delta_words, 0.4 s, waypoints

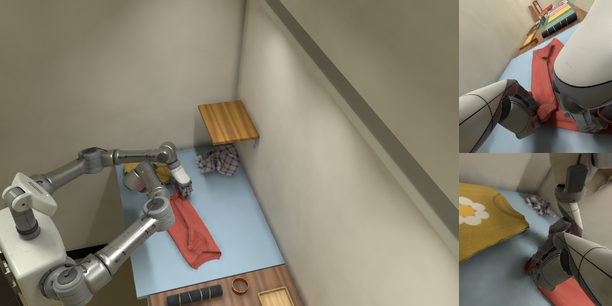R -228 1617 1384, 0 100 0, 84 0 54, 0, tips 19 48 130, 25 63 134, 6 62 133, -12 62 131. L -117 1617 1426, 0 100 0, -75 0 67, 1, tips 18 -48 130, 25 -64 134, 7 -65 134, -11 -63 132. Base. Camera 2435, 5 68 73, 100 -7 0

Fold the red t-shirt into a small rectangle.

R right 2 down 2 away 2 tipaway 0t502522489i498483494m500492497r500497500 L right 4 down 2 near 2 close 1t502479491i498516494m500509497r500503500 B500500501
